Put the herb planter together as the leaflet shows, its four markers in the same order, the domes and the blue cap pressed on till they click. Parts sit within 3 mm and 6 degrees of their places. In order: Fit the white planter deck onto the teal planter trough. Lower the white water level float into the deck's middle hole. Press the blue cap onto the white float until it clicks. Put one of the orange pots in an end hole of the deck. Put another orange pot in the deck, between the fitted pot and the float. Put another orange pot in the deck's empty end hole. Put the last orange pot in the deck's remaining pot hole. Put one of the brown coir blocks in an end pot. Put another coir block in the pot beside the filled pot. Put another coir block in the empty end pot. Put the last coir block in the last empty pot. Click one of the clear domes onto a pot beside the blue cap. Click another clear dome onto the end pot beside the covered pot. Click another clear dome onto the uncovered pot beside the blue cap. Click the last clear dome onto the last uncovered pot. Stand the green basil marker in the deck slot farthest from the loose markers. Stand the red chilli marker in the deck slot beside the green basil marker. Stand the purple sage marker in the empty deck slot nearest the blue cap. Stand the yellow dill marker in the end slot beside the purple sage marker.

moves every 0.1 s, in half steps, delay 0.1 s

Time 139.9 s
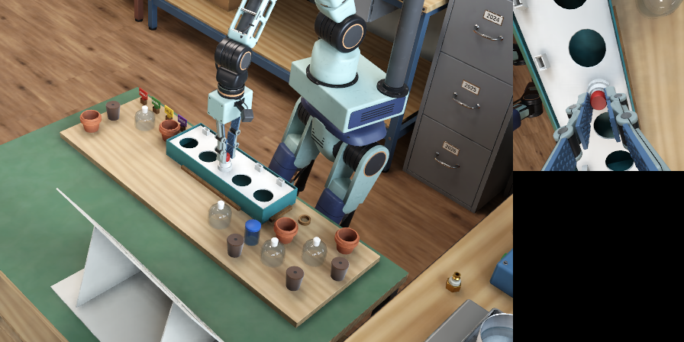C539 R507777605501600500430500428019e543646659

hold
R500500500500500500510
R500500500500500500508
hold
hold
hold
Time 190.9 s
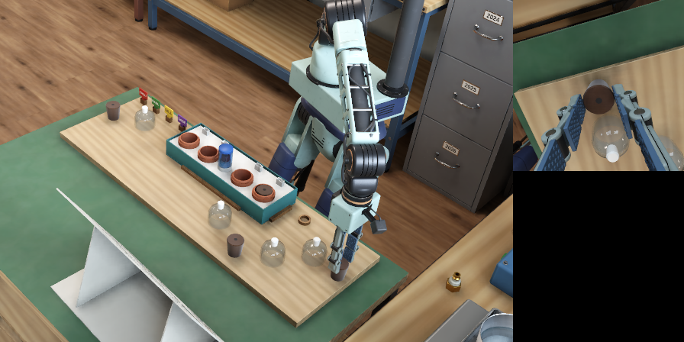C539 R575785528501600500430500429039e566680609

hold
hold
R499486503
R497466503
R490444513
R481432523
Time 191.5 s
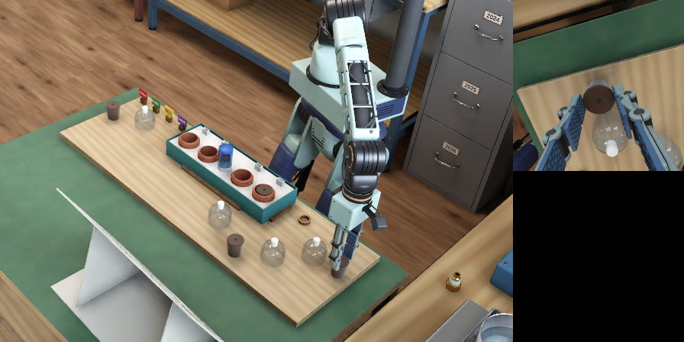C539 R575780529501600499430500428039e566675611

R466430539
R452436556
R443450566
R439462572
R437474575
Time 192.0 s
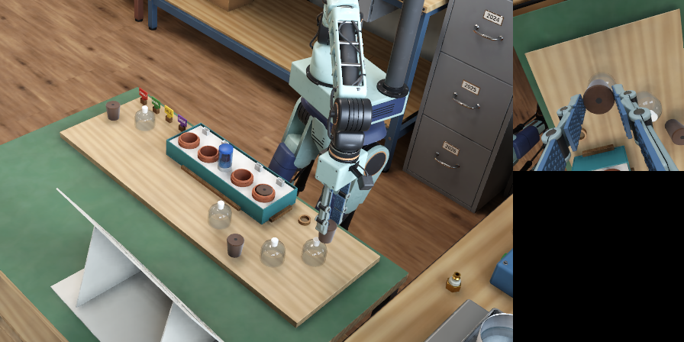C539 R563764542501600498430499428039e560659627

R434480578e487456559
R436488576
R436492576
R434498576
R434502578
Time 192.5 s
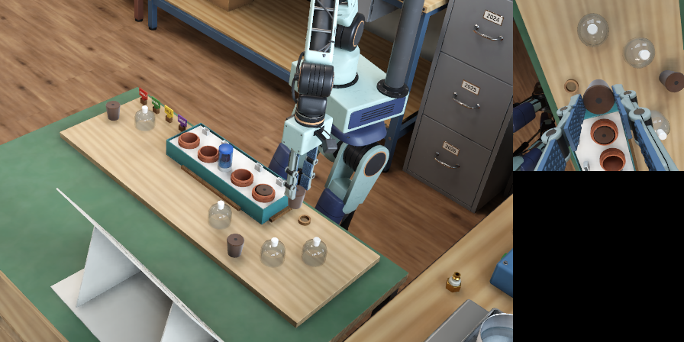C539 R547760561501600498430499428039e557650640

R436506577
R436508577
R436512576
R439516572
R446520565
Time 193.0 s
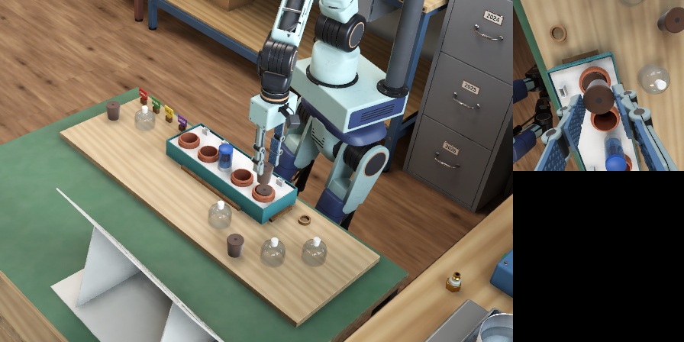C539 R527762584501600499430499428039e553644655

R454522553
R469522536
R483518522
R493510509
hold
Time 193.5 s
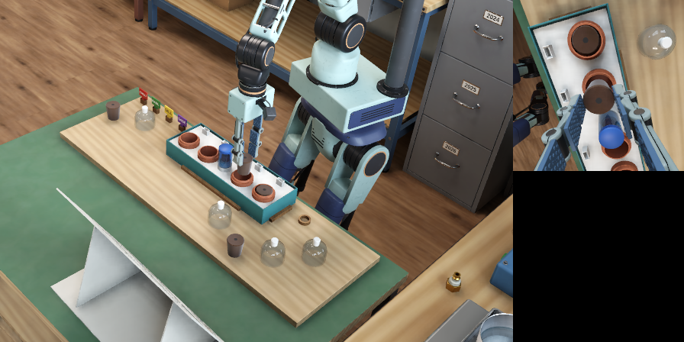C539 R518768595500600499430499428039e551644657

hold
hold
R500510500
R499522498499500498500
R499536498
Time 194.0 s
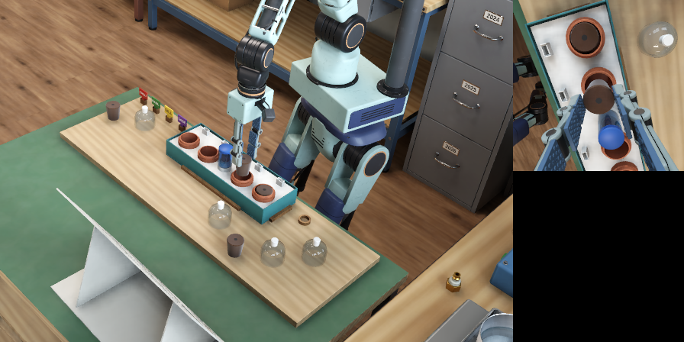C539 R518770595501600499430500428039e550645656

R499540498
R502538499
R500530500
R500522500
R500512500
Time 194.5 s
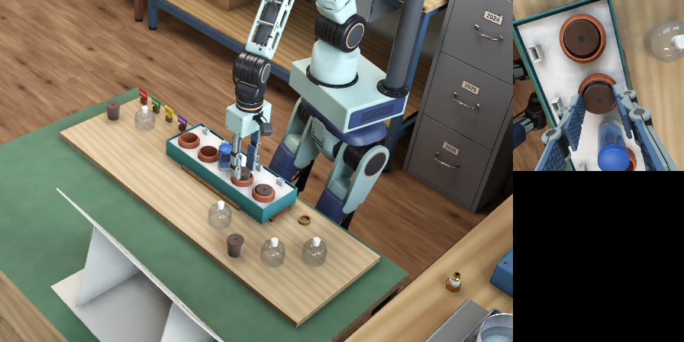C539 R518779594501600499430500428039e546648652

R500504500
hold
hold
R500500500500500500510
hold
R500500500500500500507
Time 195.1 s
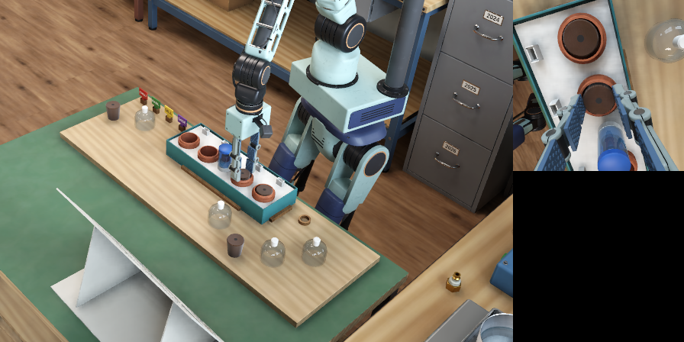C539 R518780594501600499430500428041e546648652

hold
hold
hold
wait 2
R499486498
R500472489500500500503
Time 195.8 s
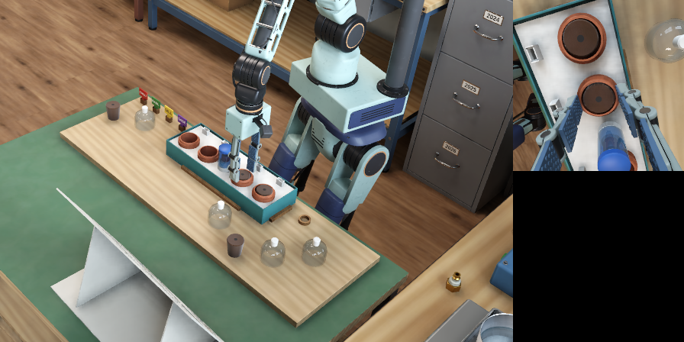C539 R518779594501600499430500428048e546648652

R498470464
R496476437500500500509
R495486413
R495492401500500500507
R495500396
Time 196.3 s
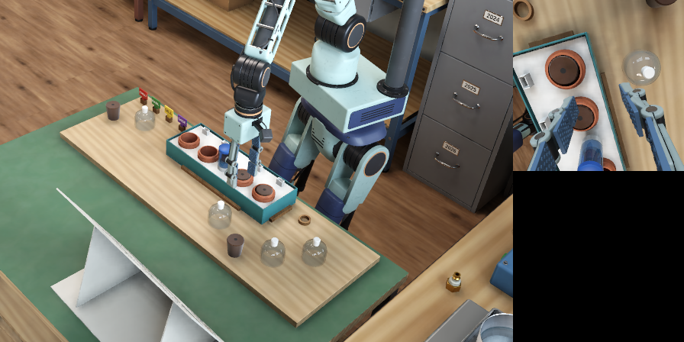C539 R517773579501600499430500428059e545650647

R494504395
R494508395
R496512398501500502500
R496518409
R495522424
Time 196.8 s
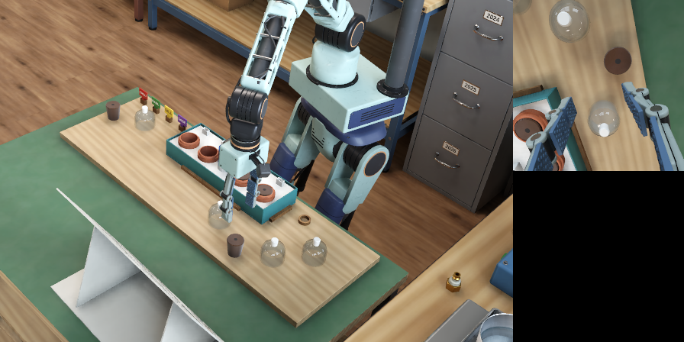C539 R516775551501600501430501428064e541666629

R496522452
R498520473
R499512487
R499504496
hold
